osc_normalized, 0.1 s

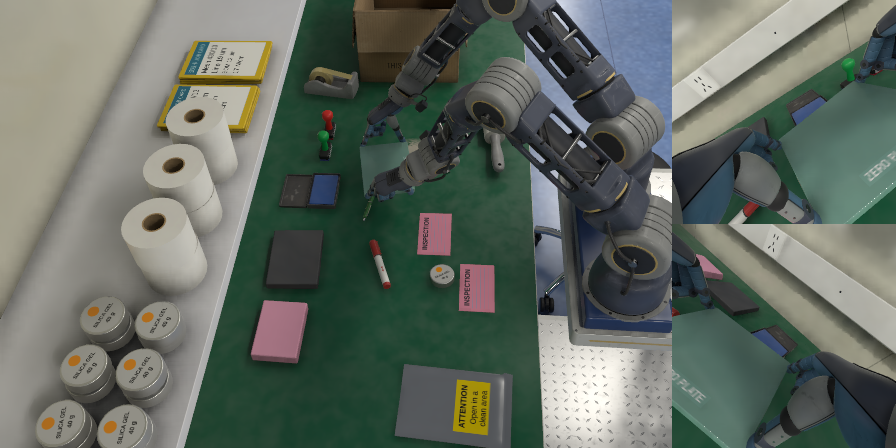R 719 -312 89, -4 27 -96, 99 17 1, 61, tips 11 -11 103, 13 89 104, 5 36 62, -9 33 56. L 691 -147 86, 7 -27 -96, -98 -20 -1, 61, tips 11 12 103, 13 -88 104, 5 -37 63, -9 -33 56. Camera 526 1019 1370, 16 -63 -76, -99 -13 -10

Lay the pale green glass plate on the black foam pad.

[0.085, 0.103, 0.000, 0.001, 0.001, -0.011, -0.47, 0.000, 0.000, 0.000, 0.000, 0.000, 0.000, 0.000, 0.000, 0.000, 0.000, 0.000, 0.000, 0.097, 0.109, 0.001, 0.003, -0.004, -0.021, -0.42, 0.000, -0.008, 0.001, 0.000, 0.000, 0.000, 0.000, 0.000, 0.000, 0.000, 0.000, 0.000]
